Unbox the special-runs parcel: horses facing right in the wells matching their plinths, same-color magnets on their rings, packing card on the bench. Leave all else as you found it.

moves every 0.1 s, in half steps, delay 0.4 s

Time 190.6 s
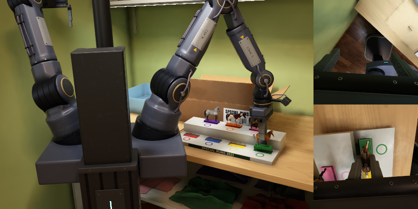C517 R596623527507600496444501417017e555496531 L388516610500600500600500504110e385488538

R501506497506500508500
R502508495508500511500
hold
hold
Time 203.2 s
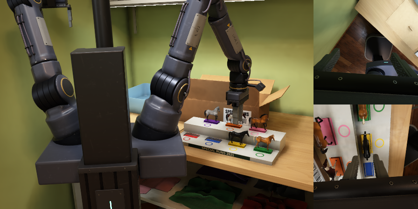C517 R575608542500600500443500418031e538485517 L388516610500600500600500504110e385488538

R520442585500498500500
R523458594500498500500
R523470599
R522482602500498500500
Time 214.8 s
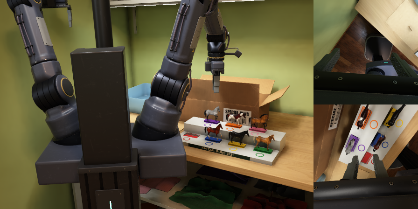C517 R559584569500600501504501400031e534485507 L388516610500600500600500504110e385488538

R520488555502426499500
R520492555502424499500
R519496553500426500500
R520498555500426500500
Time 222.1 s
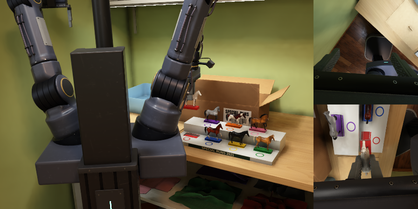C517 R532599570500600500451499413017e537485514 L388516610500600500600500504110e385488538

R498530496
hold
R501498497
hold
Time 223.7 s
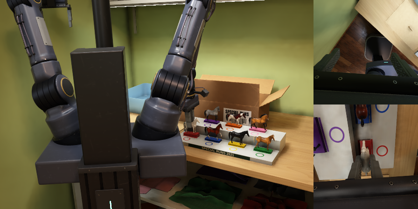C517 R532625570508600497445502417017e540493547 L388516610500600500600500504110e385488538

hold
hold
R499500498501500502514
hold
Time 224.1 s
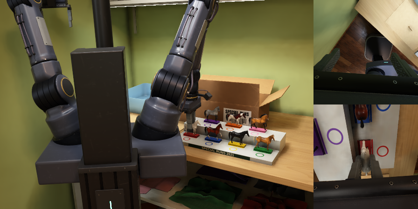C517 R532626570502600501445502417017e542493546 L388516610500600500600500504110e385488538

hold
R499500498
hold
hold
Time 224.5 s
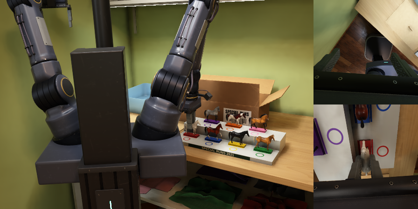C517 R532626570502600501445502417017e542493546 L388516610500600500600500504110e385488538

R501478497
R501444497
R502412499500496500500
R504398500500490500500
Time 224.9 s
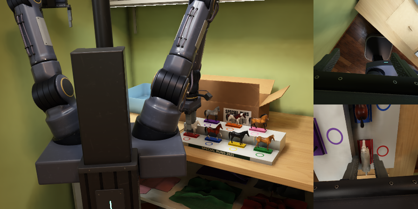C517 R532626570501600501445502417031e542494546 L388516610500600500600500504110e385488538

R513400502500474500500
R524412508499448498500
R535424511499430498500
R540442511498424501500
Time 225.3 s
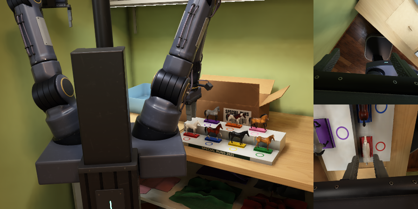C517 R533613570502600501446502416031e542489532 L388516610500600500600500504110e385488538

R540456511498424501500
R540464511499424498500
R540468511501422497500
R538470512499422498500
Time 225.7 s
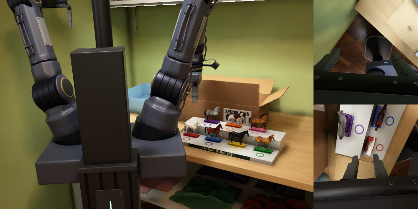C517 R538595572502600502483502402031e537485513 L388516610500600500600500504110e385488538

R538472512500422500500
R540476511500422500500
R539478509501424497500
R537480510501424497500
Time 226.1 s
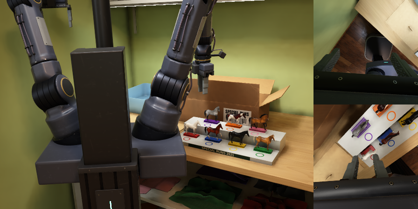C517 R547587575501600502538502407031e536485510 L388516610500600500600500504110e385488538

R537480510500424500500
R540482511500422500500
R540482511502422499500
R538482512502420499500
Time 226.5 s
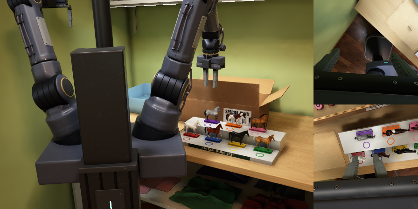C517 R555582578500600503582501443031e536485510 L388516610500600500600500504110e385488538

R537484510502422499500
R537486510501424497500
R539486509501422497500
R537486510500424500500
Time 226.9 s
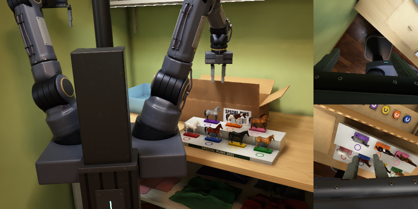C517 R563578581499600503600502496031e537485514 L388516610500600500600500504110e385488538

R538486512500422500500
R538488512502422499500
R537492510502424499500
R539494509500424500500
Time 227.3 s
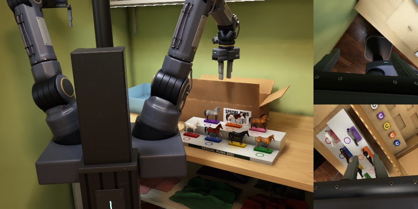C517 R571575583498600502586501550031e538486518 L388516610500600500600500504110e385488538

R539498509500422500500
R537500510501422502500
R537504510501424502500
R539508509502422499500
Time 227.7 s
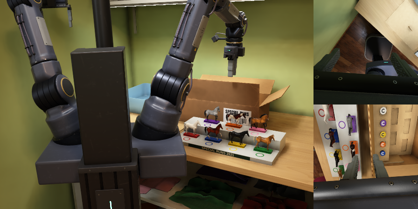C517 R580573586497600501546501589031e540487524 L388516610500600500600500504110e385488538

R537516510502422499500
R537522510500422500500
R531526508500436500500
R522524504500456500500
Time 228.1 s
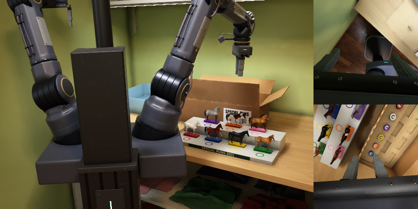C517 R588574589496600499490501600031e544489530 L388516610500600500600500504110e385488538

R513520502500472500500
R510520502500476500500e524514499
R510522502502476499500e540520481
R512522501500476500500e552528470
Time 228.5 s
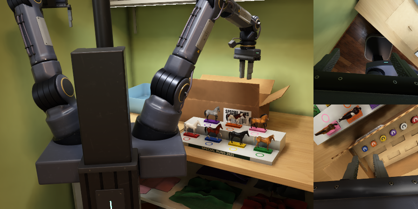C517 R595579591496600497443501582031e549493537 L388516610500600500600500504110e385488538

R512526501500476500500e560536468
R513552502500472500500e575554467
R514578504501470502500e583572470
R511586503503476501500e569570482
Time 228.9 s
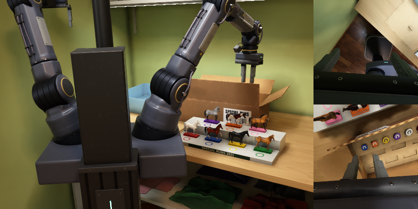C517 R598585592497600496427501569031e557498535 L388516610500600500600500504110e385488538

R505580502502488499500e544550497
R498552501502496499500
R496520500
hold
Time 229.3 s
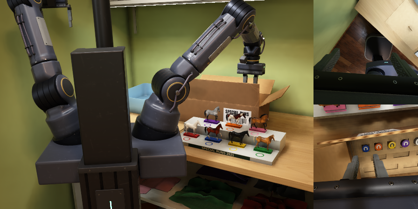C517 R601597592497600495416500554031e570508530 L388516610500600500600500504110e385488538

hold
R499524498
R499550498
R497554499
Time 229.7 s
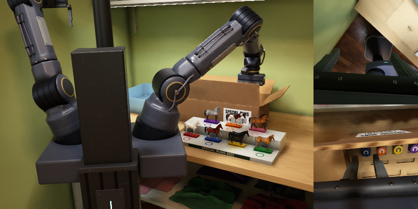C517 R602607593497600496414500552031e576515529 L388516610500600500600500504110e385488538

R497538499500500500500
R496520497
hold
hold
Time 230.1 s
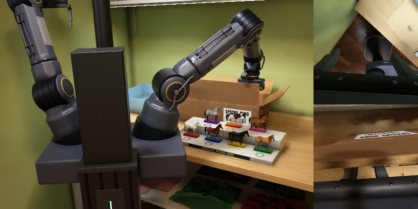C517 R602614593497600496414500552031e577517530 L388516610500600500600500504110e385488538

hold
R499498498500500500490
hold
hold
hold
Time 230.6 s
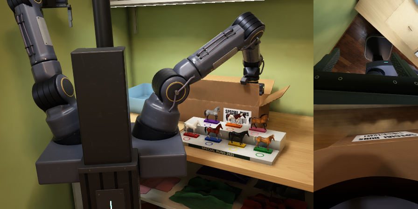C517 R601618593497600496414500552031e579520532 L388516610500600500600500504110e385488538

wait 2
R499482498
R499454498500500500497
R498422496
R498398496
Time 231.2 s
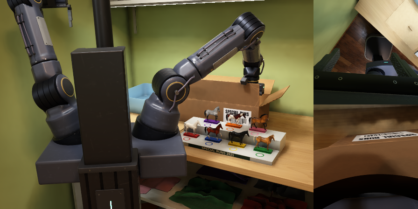C517 R601618593497600496414500552023e579520532 L388516610500600500600500504110e385488538

R495384496e474462475
R489380492e477468469
R479392482e473466467
R467396472500502500500e465456464
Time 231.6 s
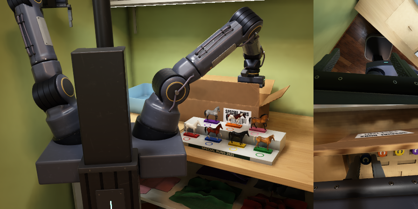C517 R601607593497600496414500552023e576516530 L389516610500600500600500504110e385488538

R454418461e454452459
R444450450e445450456
R440480446498502501500e442454458
R441504448e446460465
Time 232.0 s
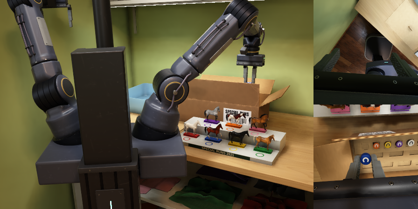C517 R599583590497600496415500552023e570507524 L389516610500600500600500504110e385488538

R443518451e449468468
R449522455500502500500e457476473
R456526460e478490471
R460528462499502503500e529524444
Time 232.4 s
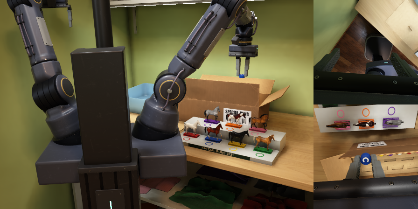C517 R587574580498600496415500553023e558496515 L388516610500600500600500504110e385488538

R464526467e576562421
R462530461e580576420
R447548451500502500500e573586423
R434562444e561588432
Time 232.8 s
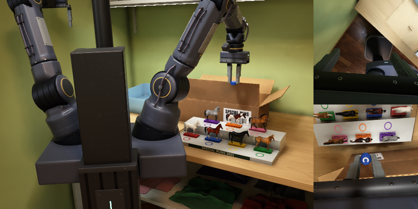C517 R576579572498600495416501554023e549491509 L388516610500600500600500504110e385488538

R431572441e549582443
R434576444500502500500e534566457
R441582448e521542475
R446590454500502500500e515524494
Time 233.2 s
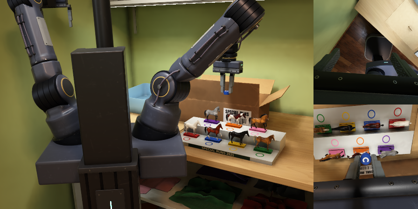C517 R565590561497600495416500555023e568511488 L388516610500600500600500504110e385488538

R454596461e521520514
R466598470e531530529
R483592484e541544535
R492576493e540552533
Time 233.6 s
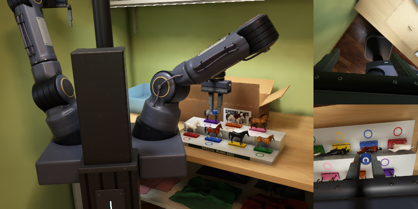C517 R554605551497600495417500556023e572520483 L388516610500600500600500504110e385488538

R495554496
R499528498
R501516497
R501510497
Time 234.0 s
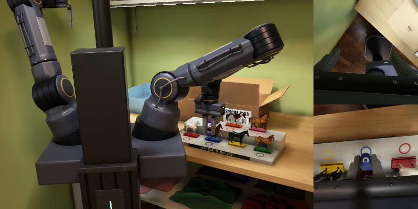C517 R548626546497600495417500556023e579527488 L388516610500600500600500504110e385488538

R499506498
R500504500
hold
hold
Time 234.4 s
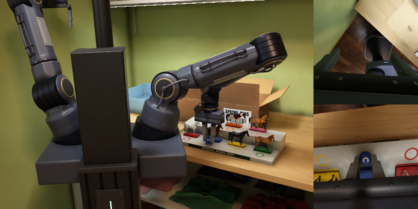C517 R547633546497600495417500556023e583533491 L388516610500600500600500504110e385488538

hold
hold
hold
R501500497
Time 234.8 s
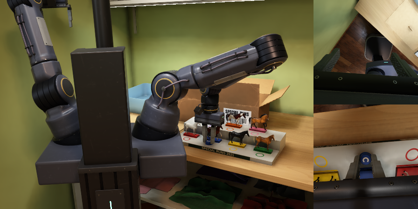C517 R548633546497600495417500556023e584535492 L388516610500600500600500504110e385488538

hold
hold
R499500498500500500510
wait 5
R500496500
R501470502
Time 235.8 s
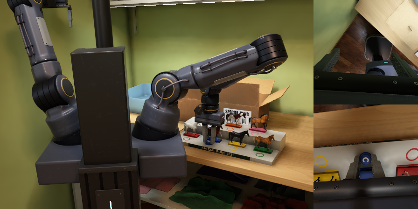C517 R548633546497600495417500556027e584535491 L388516610500600500600500504110e385488538

R502436504e468442483
R499410512e457430478
R500400522e456438480
R503400535e467454493
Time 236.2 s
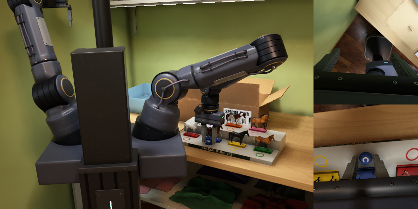C517 R548633546497600495417500556033e584535491 L388516610500600500600500504110e385488538

R503402544e488480502
R506408554500498500500e510504519
R507414564e514500540
R509420572e507482557
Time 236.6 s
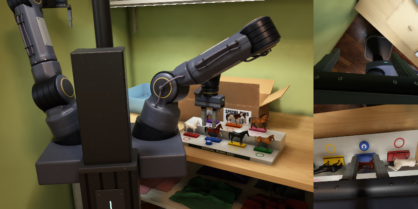C517 R548614550497600495417500556033e576522488 L388516610500600500600500504110e385488538

R508426579500498500500e500470565
R509434581e497470572
R509438586500498500500e486464577
R510446587e483468579
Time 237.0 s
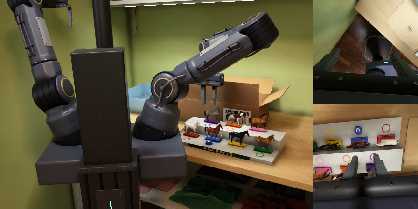C517 R550595562498600495417501555033e576519492 L388516610500600500600500504110e385488538

R511452594502498499500
R511460598
R511472598502498499500
R511496594
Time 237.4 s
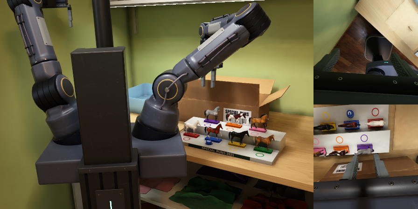C517 R552582581497600495416501554033e574512507 L388516610500600500600500504110e385488538

R509518590503498501500
R507546573e516554578
R506572558500498500500e518560565
R504590541e517558550
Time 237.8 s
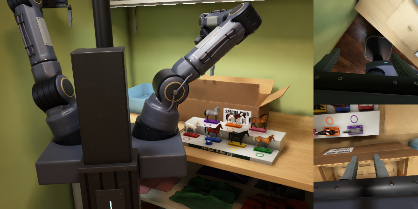C517 R555575604498600495415501553033e574514531 L388516610500600500600500504110e385488538

R502598526502498499500e516554535
R500594513e514548522
R500584504e513544516
R498554501
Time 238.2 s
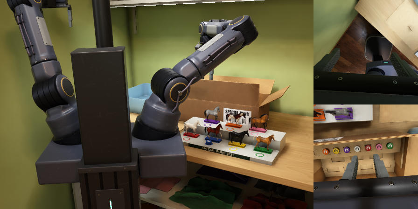C517 R556586617497600494415500552033e577523543 L388516610500600500600500504110e385488538

hold
hold
hold
hold
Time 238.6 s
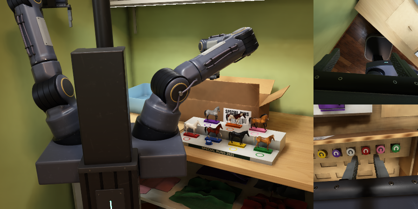C517 R556607620497600495414500552033e580535549 L388516610500600500600500504110e385488538

hold
R500526496
R500552496
R498556496
R498540496
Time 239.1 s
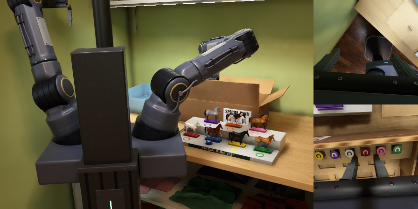C517 R556607620497600495414500552033e580535549 L388516610500600500600500504110e385488538

R498522496
hold
hold
hold
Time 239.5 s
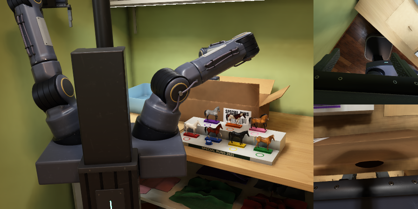C517 R557615620497600495415500552033e581538550 L388516610500600500600500504110e385488538

hold
hold
R499496498
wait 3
R497498499502500499488
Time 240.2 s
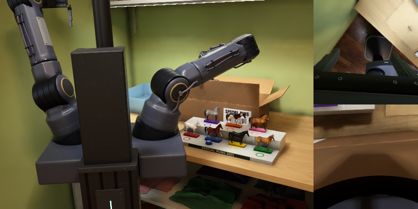C517 R556618620497600495414500552033e581539550 L388516610500600500600500504110e385488538

hold
R499498498500500500500
hold
hold
hold
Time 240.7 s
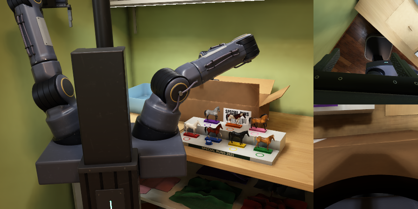C517 R556618620497600496414500552033e581539550 L388516610500600500600500504110e385488538

R498484496
R498456496500500500497e497484495
R499426498e493470490
R499402498e487456489
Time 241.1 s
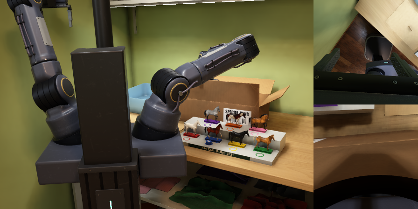C517 R556618620497600496414500552023e581539550 L388516610500600500600500504110e385488538

R496388493e483448484
R493384488e480446483
R488390477e481448476
R481400465500502500500e481448469
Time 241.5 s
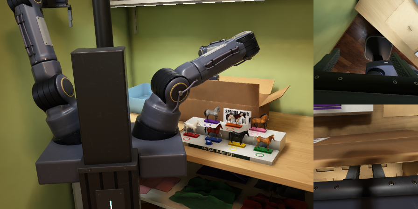C517 R556609620497600496415500552023e581536549 L388516610500600500600500504110e385488538

R474418450
R468444440
R461474426500502500500
R454504413e488462430
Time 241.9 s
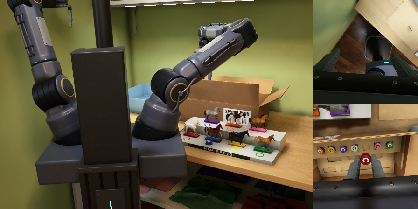C517 R555586618497600496414500552023e577524544 L388516610500600500600500504110e385488538

R452528408498502501500e490470429
R452544405498502501500e490478433
R456556412e493488443
R457562419500502500500e498496454
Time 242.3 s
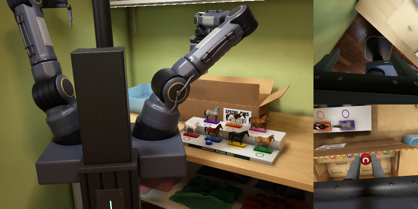C517 R549573605498600496415500553023e573513532 L388516610500600500600500504110e385488538

R458570420e503502462
R461576426501502502500e505504475
R466582432
R470590439500502500500
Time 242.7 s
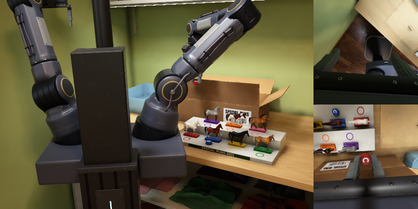C517 R538584584498600496416500554023e571507516 L388516610500600500600500504110e385488538

R475596452500502500500
R480602461e527534560
R485600472e541560569
R491592482e545576569
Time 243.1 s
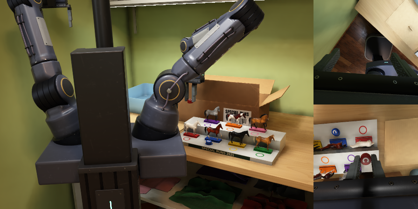C517 R531599570497600496417500555023e571508513 L388516610500600500600500504110e385488538

R494574489
R499546494
R501526497
R500514500
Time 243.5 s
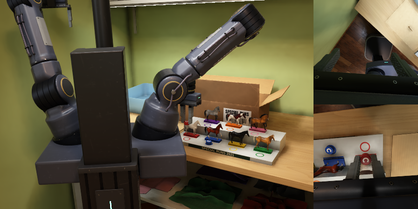C517 R527620562497600496417500556023e576515524 L388516610500600500600500504110e385488538

R500510500
R500506500
hold
R501500497
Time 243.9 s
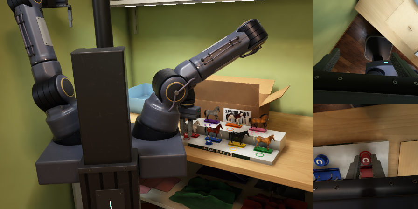C517 R526632561497600496417500556023e582526532 L388516610500600500600500504110e385488538

hold
hold
R499500498500500500510
hold
